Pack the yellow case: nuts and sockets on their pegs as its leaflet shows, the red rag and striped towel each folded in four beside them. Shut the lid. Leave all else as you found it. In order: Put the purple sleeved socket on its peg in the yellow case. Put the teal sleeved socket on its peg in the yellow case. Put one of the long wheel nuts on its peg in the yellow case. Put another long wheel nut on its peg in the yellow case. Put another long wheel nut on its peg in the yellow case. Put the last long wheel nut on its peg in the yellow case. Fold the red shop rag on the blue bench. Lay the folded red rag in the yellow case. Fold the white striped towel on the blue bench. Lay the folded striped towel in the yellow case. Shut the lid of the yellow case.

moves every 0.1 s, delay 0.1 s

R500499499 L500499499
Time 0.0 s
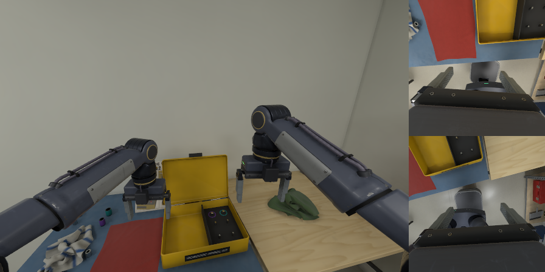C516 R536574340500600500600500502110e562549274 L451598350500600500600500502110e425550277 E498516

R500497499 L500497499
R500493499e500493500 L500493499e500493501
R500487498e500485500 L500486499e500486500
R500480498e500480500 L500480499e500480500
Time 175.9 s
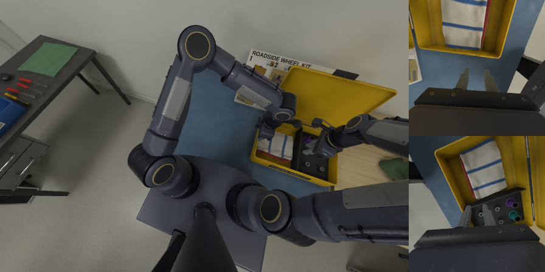C567 R605651299493599508563498578034e583536247 L555658319500600500470500405040e486568340 E521567

R510454524508527506540 L440496521500487500500e445481501
R514456533509527504540 L439497520500487501500e445483496
R517458541511527503533 L439496521500486501500e444483491
R518461546511526502500 L441496521500486500500
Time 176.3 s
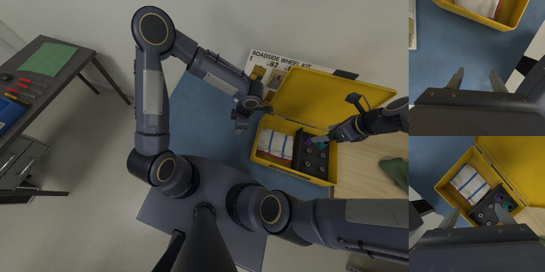C567 R612629312491596526591498541099e580534240 L527655330500600500491500400060e456558340 E521567

R519461547511526501500 L442496520500487500500
R519461547512526501500 L444497518500488501500
R520460547513526501500 L453497515500490501500
R521461546512526501500 L465498511500492500500
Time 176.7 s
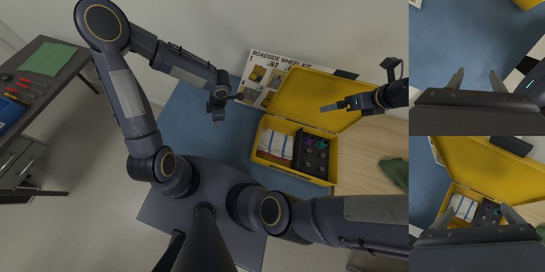C567 R621612332503590543600496503110e580534245 L503654338500600500510500401060e437551330 E521567

R520468542511525501500 L482499505
R517475539510523501500 L494499502
R514489531507515500500 L500499500500500501500
R511502525504508500500
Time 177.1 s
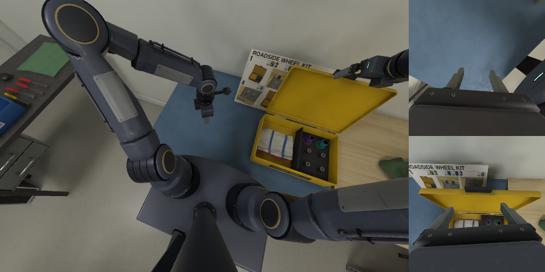C567 R628601348516584552596499471110e580535252 L497654341501600500515500401060e433550327 E521567

R509513519
R506518516
R505520514501500499500
R504518511
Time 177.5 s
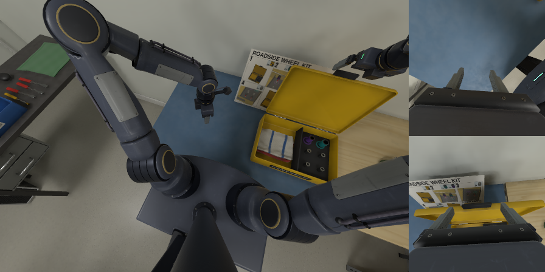C567 R632605358520582553593500464110e581538262 L497654341500600500515500401060e434550328 E521567

R501511506
hold
hold
hold
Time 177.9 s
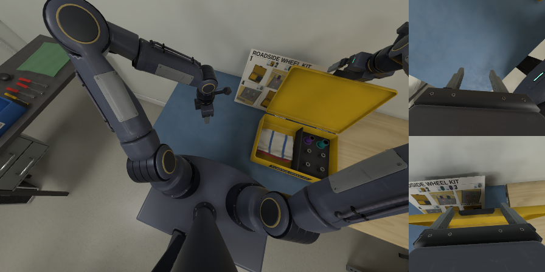C567 R633610361521582553593500464110e582540265 L497654341500600500515500401060e434550328 E521567

hold
hold
R500499499
hold
R500499499
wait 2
R500499499500500500460
R500499499500500500460
R499500499500500500460
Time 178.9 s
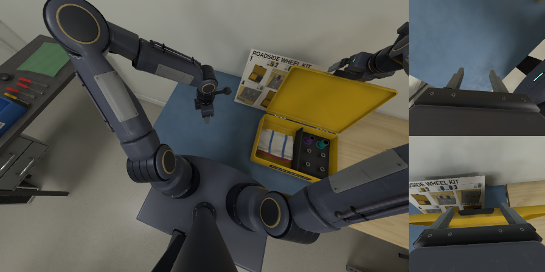C567 R634610361521582553593500464110e582540265 L497654341500600500515500401060e434550328 E521567

R499500499500500500460
R499499499500500500460
R501499498500500500460
R501499498500500500490
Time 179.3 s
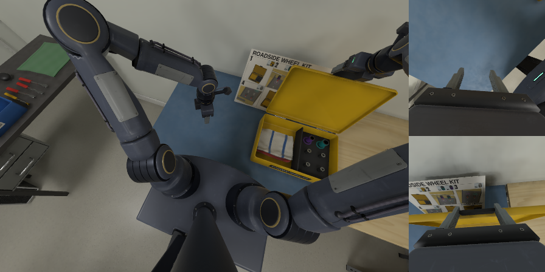C567 R633610362520582553593500464080e583540266 L497654341500600500515500401060e434550328 E521567

R501499498500500500490
R501498497500500500490
R499498494
R497497490
R495496482498500501500 L500500499
R492495475
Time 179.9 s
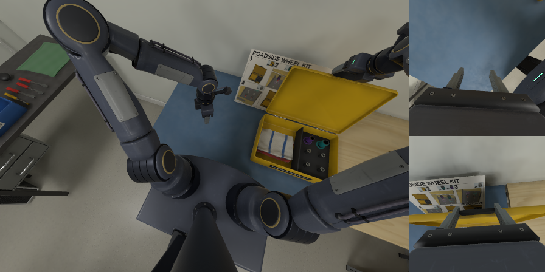C567 R633610360521582554593500464080e582539263 L497654341500600500515500401060e434550327 E521567

R488495465497500502500
R485496456496500502500
R483499450495500502500
R483502449495500502500 L500499499
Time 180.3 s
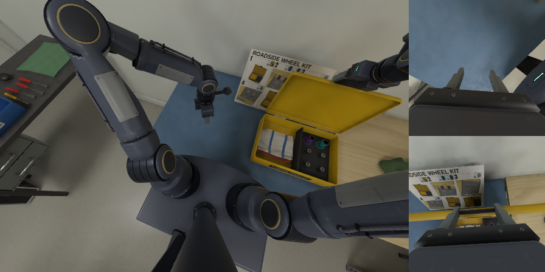C567 R628608347520584551593500464080e579535251 L497654341500600500515500401060e434550328 E521567

R482506449495500502500
R482510449495500502500
R482514449494500503500
R483518451494500503500
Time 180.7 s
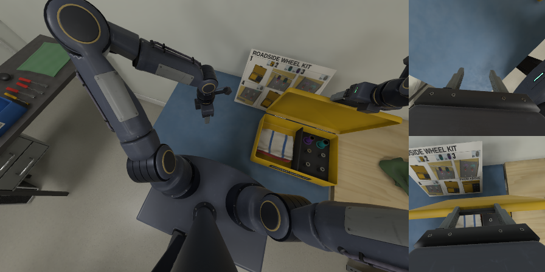C567 R620611326518586547593500464080e577533233 L497654341500600500515500401060e434550328 E521567

R484521453495500502500
R484525455495500502500
R485528456495500502500
R486531459495500502500
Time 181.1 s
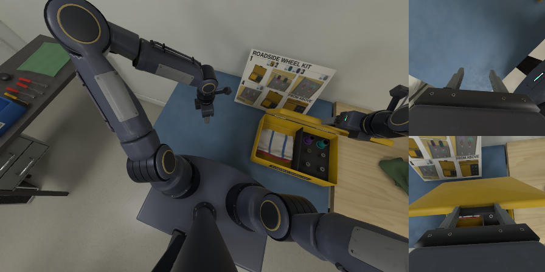C567 R612621307516590541593500464080e575535218 L497654341500600500515500401060e434550328 E521567

R487534461495500502500e498503487
R488537464494500502500e500501496
R488543466494501502500
R490544471494501503500
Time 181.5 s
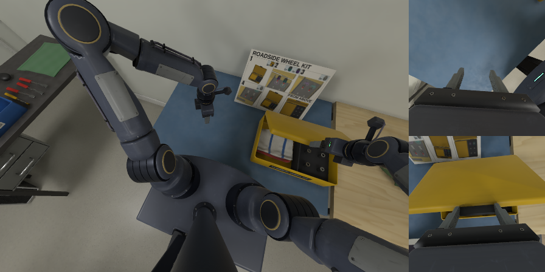C567 R606636292514592537593500464080e573537212 L497654341500600500515500401060e434550328 E521567

R491545476494500503500
R492544480495500503500
R494536486496500502500
R497527491496500501500
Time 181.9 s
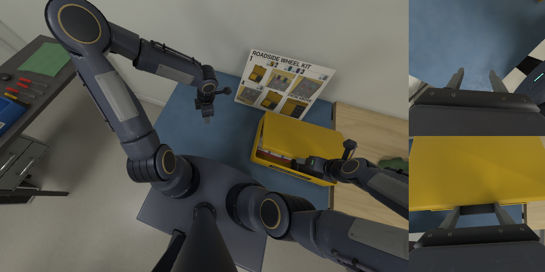C567 R602655282511594531593501464080e576534227 L497654341500600500515500401060e434550329 E521567

R497523492496501501500
R498523493
R498526493497500501500
R498523494497501501500
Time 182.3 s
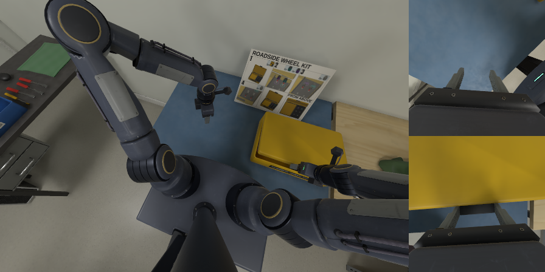C567 R601665279510595528593500464080e583535239 L497654341500600500515500401060e434550328 E521567

R499518495
R499512497498500501500
R499510497
R499507497
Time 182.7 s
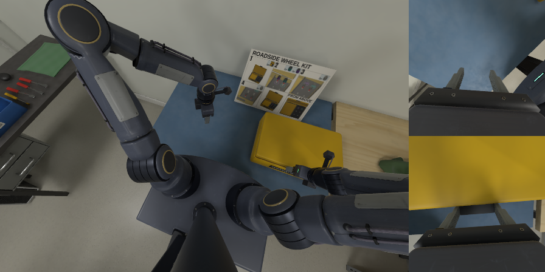C567 R601674277510596526593500464080e595542244 L497654341500600500515500401060e434550328 E521567

R499505497
R499504497
R499504497498501501500
R499504497
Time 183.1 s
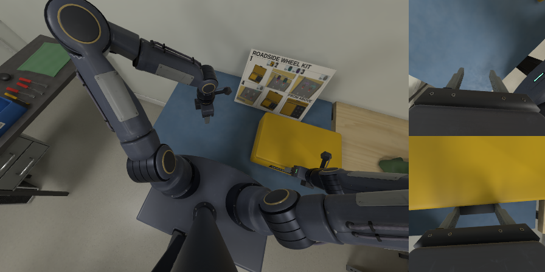C567 R601676277510596526593500464080e597543244 L497654341500600500515500401060e434550328 E521567

R499503497
hold
hold
R499502497499501501530
R499500496
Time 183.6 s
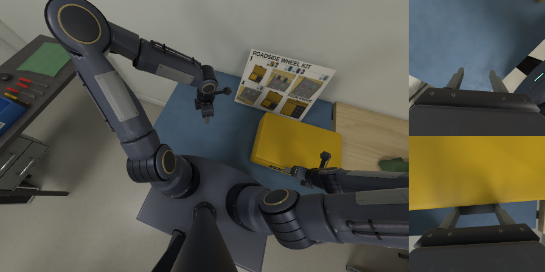C567 R601676277510596525593500464080e598544245 L497654341500600500515500401060e434550328 E521567

R498495495
R498489494
R498485495
R498484495
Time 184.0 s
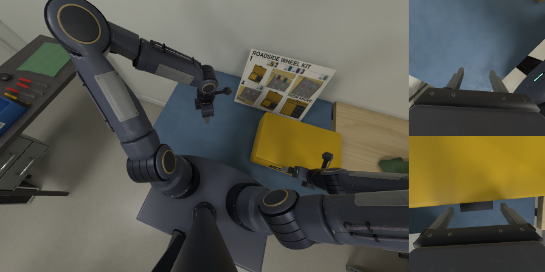C567 R600673275509597524593500464110e592540243 L497654341500600500515500401060e434550328 E521567

R498485496
R498485496
R498485496
R498485496
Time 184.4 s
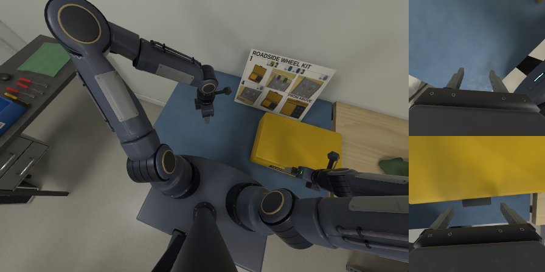C567 R599667274509597524593501464110e585536240 L497654341500600500515500401060e434550328 E521567

R499486496500499499500
R499488496
R495491498500500502500
R495490498
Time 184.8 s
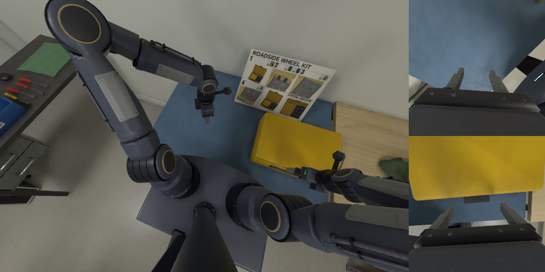C567 R598661273508597525593501464110e576533231 L497654341500600500515500401060e434550328 E521567

R500488496500500499500e495504466
R502487495
R501488495499501499500
R499488497
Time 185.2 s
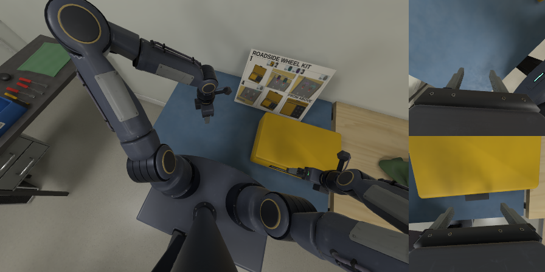C567 R599657272509597524593500464110e574534220 L497654341500600500515500401060e434550328 E521567

R499488497
R498485495
R497478493
R497478493
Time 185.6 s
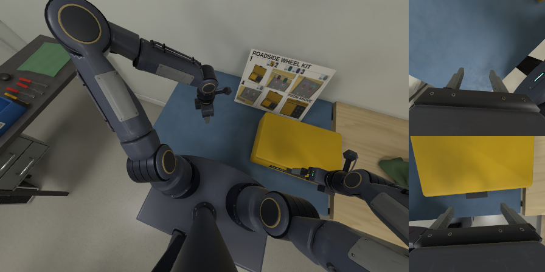C567 R598651270509597524593500464110e570537209 L497654341500600500515500401060e434550328 E521567

R498487496
hold
hold
hold
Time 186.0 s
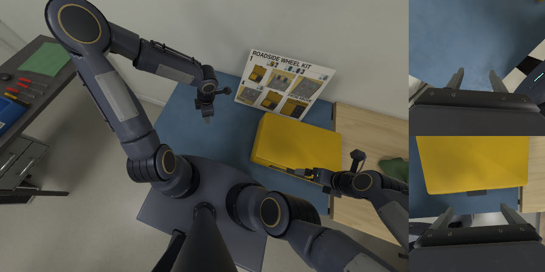C567 R598646269509597524593500464110e566540199 L497654341500600500515500401060e434550328 E521567

hold
hold
hold
hold
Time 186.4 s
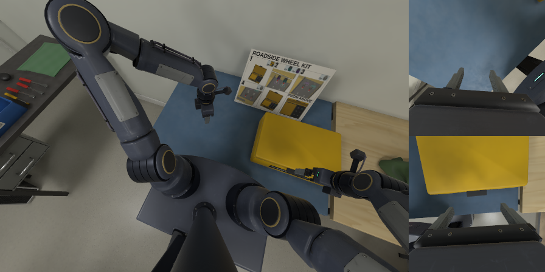C567 R598646269509597524593500464110e567540199 L497654341500600500515500401060e434550328 E521567

hold
hold
hold
